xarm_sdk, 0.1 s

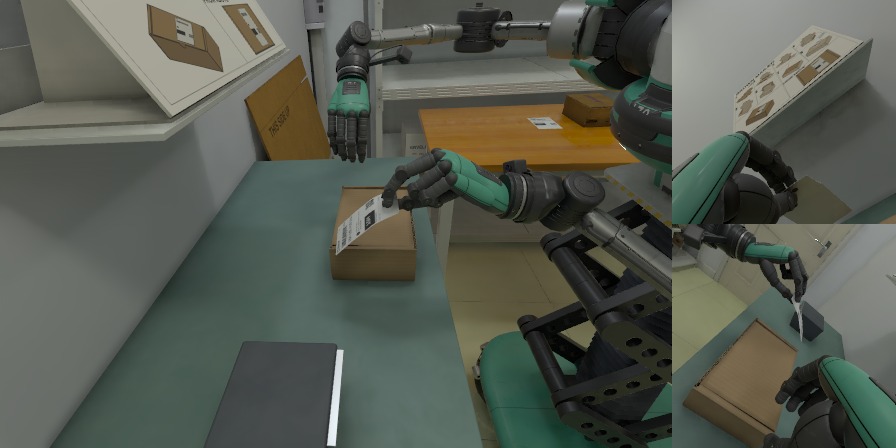R 560 -115 936, 2 10 -99, 3 99 10, 32, tips 15 23 125, 21 70 125, 4 70 125, -13 71 122, -28 72 109. L 506 133 960, 89 2 -46, -46 -2 -89, 0, tips 15 -42 124, 24 -54 125, 7 -53 125, -10 -43 56, -22 -42 51. Base. Camera 534 565 1201, 10 -84 -54, -99 -8 -7
right.set_servo_cartesian([560.1, -114.5, 935.8, 174.3, 0.8, 178.1])
right.set_gripper_position(280)
right.move_thumb(15.2, 23.4, 124.6)
right.move_index(21.2, 70.1, 125.3)
right.move_middle(3.7, 69.9, 125.4)
right.move_ring(-12.9, 70.7, 121.9)
right.move_little(-27.6, 72.5, 109.3)
left.set_servo_cartesian([506.4, 132.8, 960.2, -117.3, -0.8, -88.4])
left.set_gripper_position(0)
left.move_thumb(15.3, -42.2, 124.4)
left.move_index(23.8, -53.8, 124.8)
left.move_middle(6.9, -52.9, 125.3)
left.move_ring(-9.9, -43.4, 55.6)
left.move_little(-21.9, -42.0, 50.8)
base.move(0.0, 0.0, 0.0)

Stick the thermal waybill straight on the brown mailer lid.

right.set_servo_cartesian([560.3, -114.5, 936.2, 174.2, 0.8, 178.1])
right.set_gripper_position(279)
right.move_thumb(15.4, 23.3, 124.7)
right.move_index(21.2, 70.3, 125.3)
right.move_middle(3.7, 69.8, 125.4)
right.move_ring(-12.9, 70.7, 122.0)
right.move_little(-27.6, 72.3, 109.3)
left.set_servo_cartesian([504.9, 82.9, 959.8, -117.3, -0.8, -88.9])
left.move_thumb(16.9, -52.7, 120.1)
left.move_index(22.9, -49.4, 123.2)
left.move_middle(6.1, -46.4, 122.2)
left.move_ring(-10.0, -43.7, 55.4)
left.move_little(-21.2, -41.1, 51.4)
